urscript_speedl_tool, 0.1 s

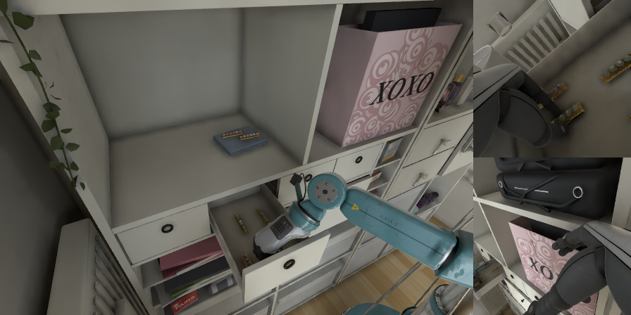R 623 40 602, -52 68 -52, -73 -3 68, 96, tips 15 -12 123, 21 106 124, 4 106 125. L 71 507 296, -2 100 7, 89 -2 45, 7, tips 15 -30 124, 16 -60 126, 7 -44 63. Camera 1580, 0 60 80, 100 0 0

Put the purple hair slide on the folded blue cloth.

speedl(in_tool([0.000, 0.000, 0.000, 0.00, 0.00, 0.00]), a=5) # right
rq_move(0) # right
set_thumb([0.000, 0.000, 0.000]) # right
set_index([0.000, 0.000, 0.000]) # right
set_middle([0.000, 0.000, 0.000]) # right
speedl(in_tool([0.000, 0.000, 0.000, 0.00, 0.00, 0.00]), a=5) # left
rq_move(230) # left
set_thumb([-0.002, 0.014, 0.001]) # left
set_index([0.000, 0.000, 0.000]) # left
set_middle([0.000, 0.000, 0.000]) # left
